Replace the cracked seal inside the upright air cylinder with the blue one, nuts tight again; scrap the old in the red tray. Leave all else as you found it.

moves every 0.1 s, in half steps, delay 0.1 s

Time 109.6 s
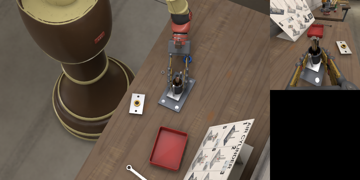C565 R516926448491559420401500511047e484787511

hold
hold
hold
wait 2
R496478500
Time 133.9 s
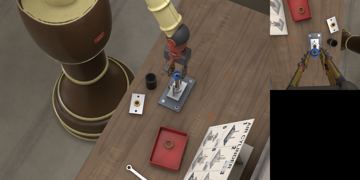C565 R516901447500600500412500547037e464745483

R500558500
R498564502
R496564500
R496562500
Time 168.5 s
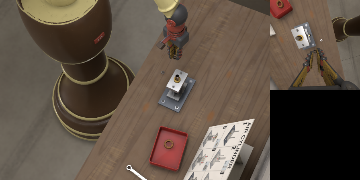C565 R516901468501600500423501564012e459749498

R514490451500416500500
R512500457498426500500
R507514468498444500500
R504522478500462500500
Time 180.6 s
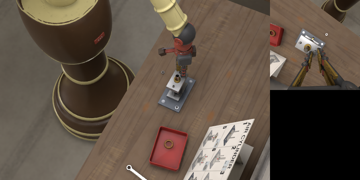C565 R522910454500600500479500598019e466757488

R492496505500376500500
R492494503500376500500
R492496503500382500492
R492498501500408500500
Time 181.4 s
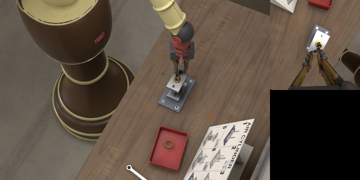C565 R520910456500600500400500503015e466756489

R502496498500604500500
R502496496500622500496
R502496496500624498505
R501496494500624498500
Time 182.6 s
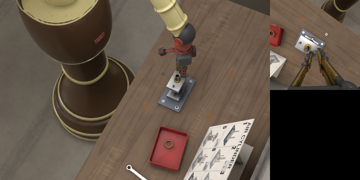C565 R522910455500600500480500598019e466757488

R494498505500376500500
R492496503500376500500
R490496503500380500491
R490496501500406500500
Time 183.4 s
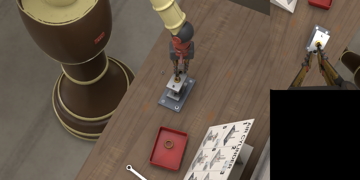C565 R520910456500600500400500506014e466756488

R502496498500604500500
R502496496500622500500
R501496494500624498500
R501496494500624498500
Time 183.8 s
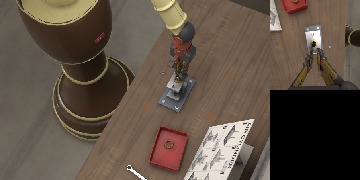C565 R521910456500600500422500563013e466757488

R499496494500618500506
R496496496500594500500
R496496498500560500500
R496496500500518500500
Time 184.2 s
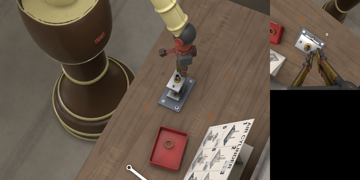C565 R522910454500600500492500600013e467757488

R496496502500478500500
R498498504500432500500
R496498506500396500500
R496498506500378500500
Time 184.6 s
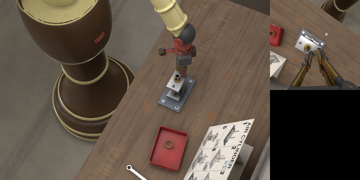C565 R522910455500600500480500598019e467757488

R494496505500376500500
R492496505500376500500
R490496503500380500491
R492496501500406500500
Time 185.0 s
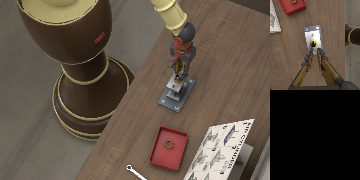C565 R521910456500600500412500547019e466757488

R494496499500440500500
R496496500500484498500
R498496500500522498500
R500496498500568500500
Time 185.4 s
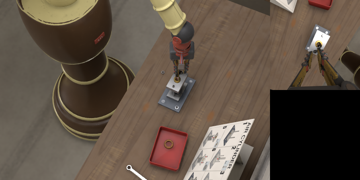C565 R520910456500600500400500503018e466756488

R502496498500604500500
R502496496500622500500
R502496496500624498500
R501496494500624498500
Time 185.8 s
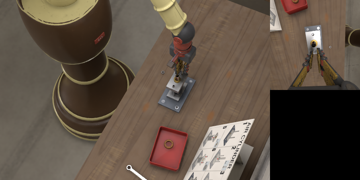C565 R521910455500600500422500563014e466757488

R499496494500618500514
R498496496500592500505
R496496498500560500500
R496496500500518498500
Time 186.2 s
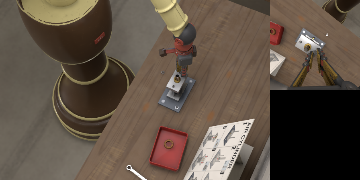C565 R522910454500600500491500600014e467757488

R498498502500478500500
R498498504500432500500
R496498506500396500500
R494496505500378500500
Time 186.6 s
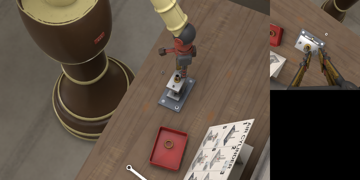C565 R522910455500600500480500598028e467757488

R492496505500376500500
R492496503500376500500
R492498503500382500491
R492496501500406500500
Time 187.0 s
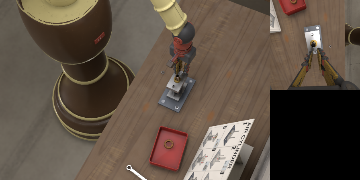C565 R521910456500600500412500547019e466757488

R494496501500438500500
R496496500500470500500
R496496500500490500500
hold
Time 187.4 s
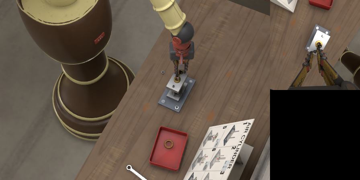C565 R520910456500600500400500500014e466756488

hold
R498496500500514500500
R500496500500534498500
R500496500500570498500
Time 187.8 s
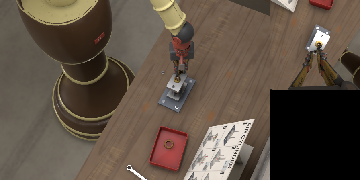C565 R520910456500600500400500506014e466756488

R502496498500604500500
R502496496500620500500
R502496496500624498500
R501496494500624498500
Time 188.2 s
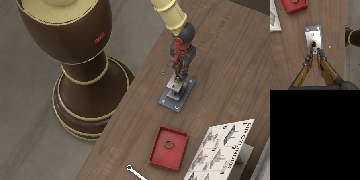C565 R521910455500600500422500563014e467757488

R499496494500618500515
R498496496500592500505
R496496498500560500500
R496496500500518498500
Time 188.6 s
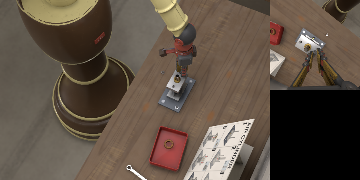C565 R522911454500600500491500600014e467757487

R496496502500478500500
R496496504498432500500
R498496506500396500500
R496498506500378500500
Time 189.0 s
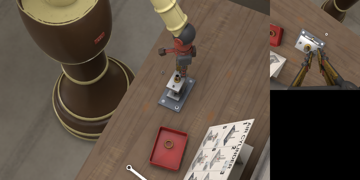C565 R522910454500600500480500598019e467757488

R494498505500376500500
R490498505500376500500
R490496503500382500491
R492496501500406500500
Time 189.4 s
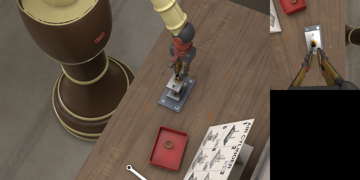C565 R521911456500600500412500547019e467757488

R494496499500440500500
R498496500500484500500
R500496500500522500500
R500496500500568500500
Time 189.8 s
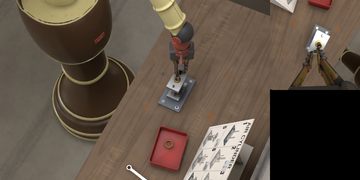C565 R520911456500600500400500503013e466756488

R502496498500604498500
R502496496500622498500
R502496496500624500500
R501496494500624500500
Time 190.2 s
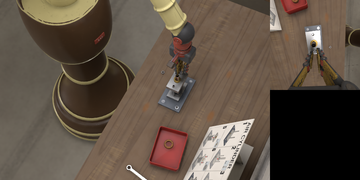C565 R521911455500600500422500563013e467757488

R499496494500618498506
R498496496500594498500
R496496498500560500500
R496496500500516500500
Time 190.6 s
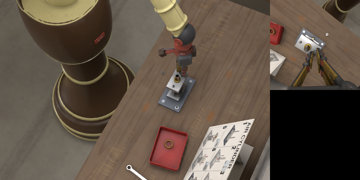C565 R522911454501600500492500600013e467757487

R498496502500478500500
R498496504500432500500
R496496506500396500500
R494496505500380500500
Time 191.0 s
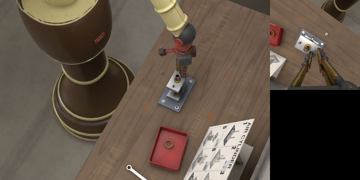C565 R522910455500600500480500598019e467757488

R494498505500376500500
R492498503500376500500
R490498503500382500491
R492496501500406500500
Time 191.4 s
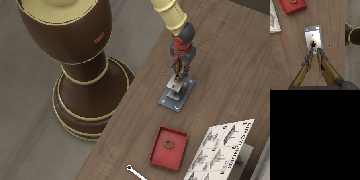C565 R521911456500600500407500537019e467756488

R494496501500440500500
R498496500500482498500
R498496500500522498500
R500496498500568500500
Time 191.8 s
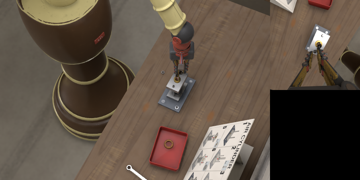C565 R520911456500600500400500503015e466756488

R502496496500604500500
R502496496500622500500
R502496494500624500500
R501496494500624498500
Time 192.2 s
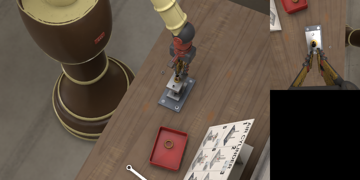C565 R521911456500600500422500563014e467757488

R499496494498618498514
R496496496498594500505
R496496498500560500500
R496496500500516500500
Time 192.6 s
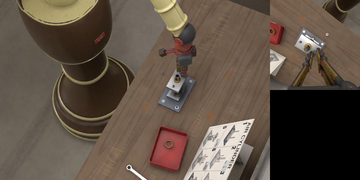C565 R522911454500600500492500600014e467757488

R496496502500478500500
R496496504500432500500
R496496506500396500500
R496498506500378500500
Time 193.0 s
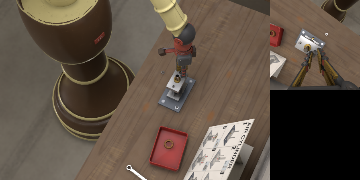C565 R522910454500600500480500598019e467757488

R494498505500376500500
R492498505500376500500
R492496503500382500491
R492496501500406500500
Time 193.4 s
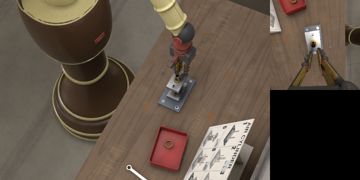C565 R521911456500600500412500547019e467757488

R494496499500440500500
R496496500500484500500
R498496500500522500500
R502496500500568500500
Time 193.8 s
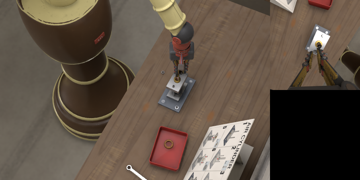C565 R520911456500600500400500503014e466756488

R502496498500604500500
R502496496500620498500
R502496496500624498500
R501496494500624500500
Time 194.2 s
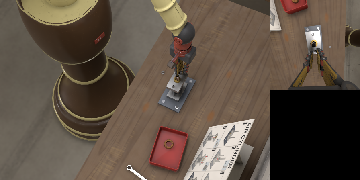C565 R521911455500600500422500563013e467757488

R499496494500620500506
R498496496500594500500
R496496498500560498500
R496496500500516500500
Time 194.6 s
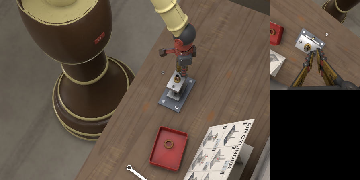C565 R522911454500600500492500600013e467757487

R496496502498478500500
R498498504498432500500
R498498506500396500500
R494496505500378500500
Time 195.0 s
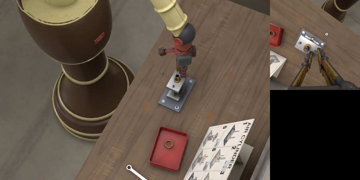C565 R522911455500600499480501598019e467757488

R492496505500376500500
R492496503500376500500
R492498503500382500491
R494496501500406500500
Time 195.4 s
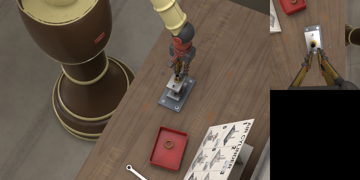C565 R521911456500600500412500547019e467756488

R494496501500438500500
R496496500500468500500
hold
hold
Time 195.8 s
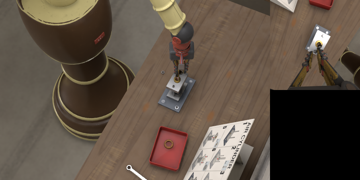C565 R520911456500600500400500498015e466756488

hold
hold
hold
R498496500500514500500
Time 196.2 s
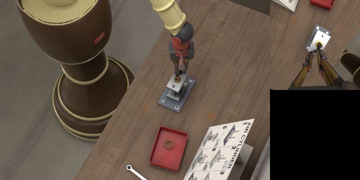C565 R520911456500600500400500498014e466756488

R500496498500534500500
R500496498500572500500
R502498496500604498500
R502498496500620498500
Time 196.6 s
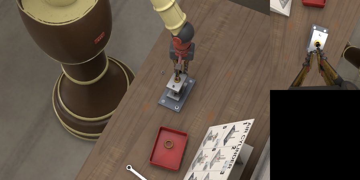C565 R521911456500600500403500524014e467756488

R502498494500624500500
R501498494500624500500
R499498494498618500514
R496496496498592498505
